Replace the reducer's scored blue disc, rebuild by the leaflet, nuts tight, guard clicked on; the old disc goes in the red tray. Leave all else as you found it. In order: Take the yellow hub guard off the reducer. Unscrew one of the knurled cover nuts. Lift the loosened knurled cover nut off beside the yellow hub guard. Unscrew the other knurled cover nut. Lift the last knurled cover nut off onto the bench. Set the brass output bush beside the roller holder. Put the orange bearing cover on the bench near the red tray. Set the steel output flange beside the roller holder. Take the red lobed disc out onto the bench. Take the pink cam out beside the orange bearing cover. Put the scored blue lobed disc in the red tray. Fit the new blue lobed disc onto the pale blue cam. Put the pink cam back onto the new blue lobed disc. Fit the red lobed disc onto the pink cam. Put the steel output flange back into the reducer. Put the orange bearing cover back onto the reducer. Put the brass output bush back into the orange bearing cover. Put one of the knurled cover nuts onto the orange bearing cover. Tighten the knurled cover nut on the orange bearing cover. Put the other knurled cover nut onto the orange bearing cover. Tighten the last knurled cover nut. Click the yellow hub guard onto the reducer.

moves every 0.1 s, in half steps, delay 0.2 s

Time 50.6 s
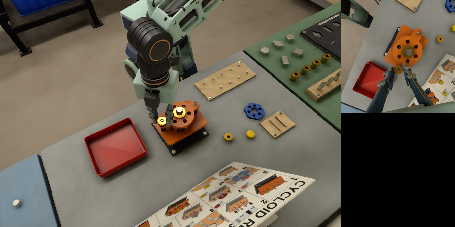C558 R487638333500600500599500484028e550537386

R500500500499396502500e473466507
R499500502499398502500
R499500502499398502500
R499500502499396502500
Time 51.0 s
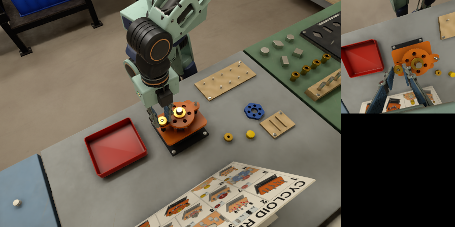C558 R487638333500600500580500560028e544529388

R499500502499396502500
R499500502499398502500e464470507
R499500502500398500500
R499500502500396500500
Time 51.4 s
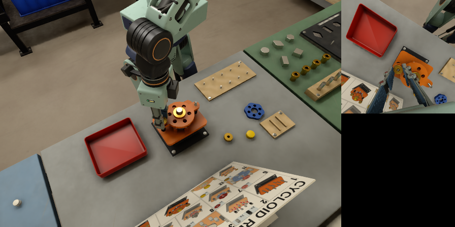C558 R487638333500600500515500599028e535521389

R499500502500400500500
R499500502499398502500
R499500502499398502500e464480507
R499500502502398501500
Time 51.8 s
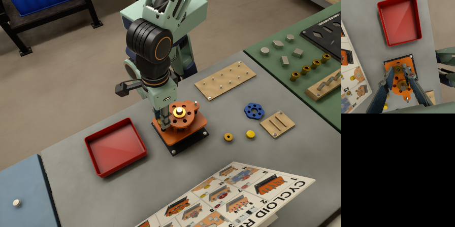C558 R487638333500600500441500581028e526514391

R499500502502396501500
R499500502502398501500
R497500501502398501500
R497500501499396502500
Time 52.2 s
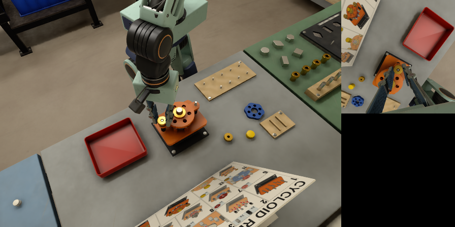C558 R487638333500600500401500515028e518510392

R496500502499396502500e471490506
R497498501499398502500
R497498501501398503500
R497498501501398503500
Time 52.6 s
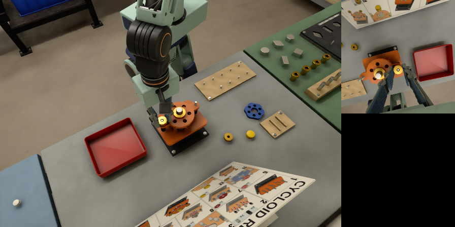C558 R487638333500600500426500433028e508507393

R496498502499396502500
R496498502499400502500
R496498502499400502500
R496498500499398502500
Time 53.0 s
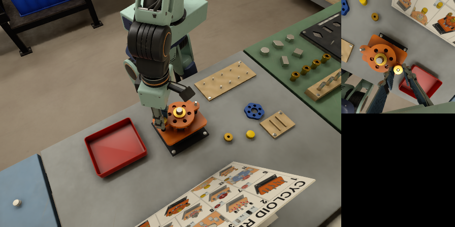C558 R487638333500600501486501401028e503506393

R496498500499404502500
R496498500500442500500
R496498500500480500500
hold
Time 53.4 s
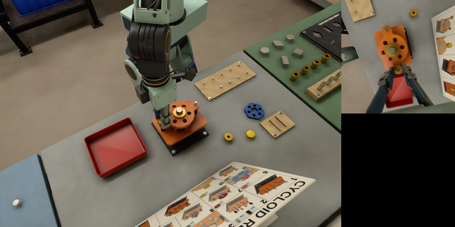C558 R488638333500600500558500419028e498505394

hold
R496498500499510502510e511500502
R496498500499524502500
R497500501500556500500
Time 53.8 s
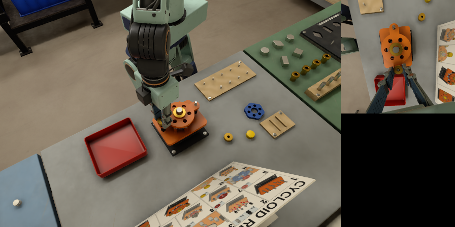C558 R488638333500600501566500425028e497505394

R500502500499586497500
R502500501500600500500
R502500501500602500500
R503500499500602500500e532506497
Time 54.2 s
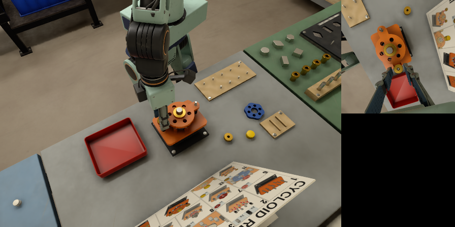C558 R487638333500600500531500405038e500505394

R500500500501602498500
R500500500501602498500
R500500500500600500500
R500500500500600500500e536510498
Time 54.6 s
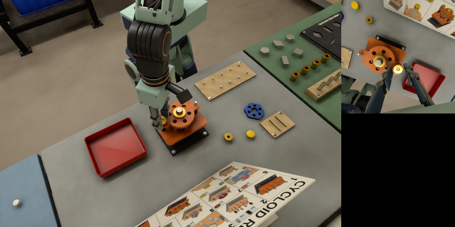C558 R487638333500600500454500411038e506506393

R500502500500602500500
R500502500500602500500
R500500500500600500500
R502500501498600499500e539516497
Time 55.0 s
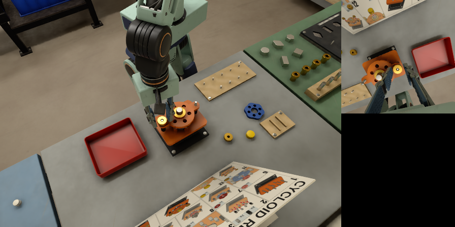C558 R487638333500600500405500469038e513508393

R500500500498602499500
R500500500501602498500
R500500500501600498500
R500502500500602500500e545526494
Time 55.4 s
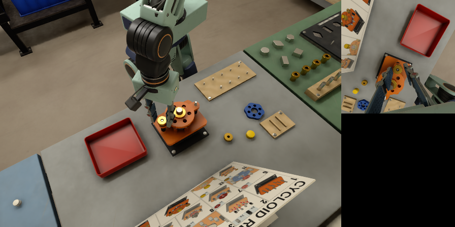C558 R487638333500600500411500545038e521512392

R502502501500600500500
R501500498501602498500
R500500500501602498500e542532492
R500500500500602500500
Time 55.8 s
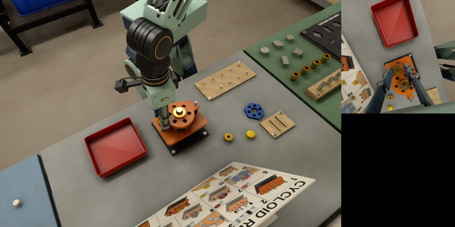C558 R487638333500600500467500595038e530517391

R502500501500600500500
R500500500500602500500
R498502499500600500500e537540492
R500502500500602500500
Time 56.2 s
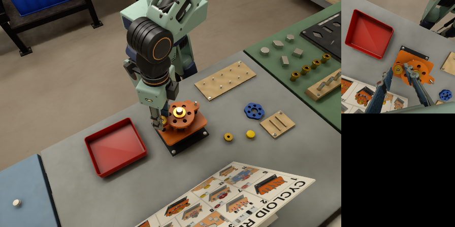C558 R487638333500600500544500590038e539524389

R500500500500596500500
R500500500500556500500
R500500500500518500500
R500500500
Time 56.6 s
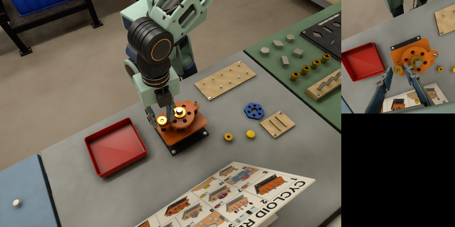C558 R487638333499600500594501535038e546532388

hold
R500500500500498500462
R500500500500492500500
R500500500500480500500e496496500
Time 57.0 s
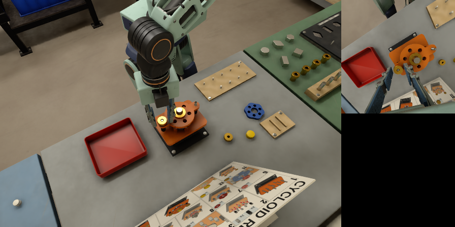C558 R487638333499600500596501527038e547533388

R500500500500444500500
R500500500500408500500e472468505
R500500500500396500500
R500500500500392500500
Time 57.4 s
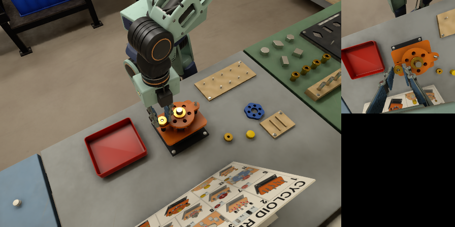C558 R487638333499600500583500555028e545531388

R500500500500392500500e461464507
R500500500500394500500
R500500500500394500500
R499500502500392500500
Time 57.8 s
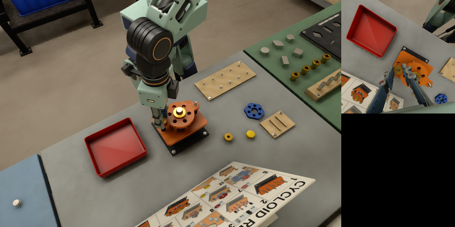C558 R487638333500600500515500599028e537522389

R499500502500392500500e459472506
R499500502500392500500
R499500502500392500500
R499500502500392500500
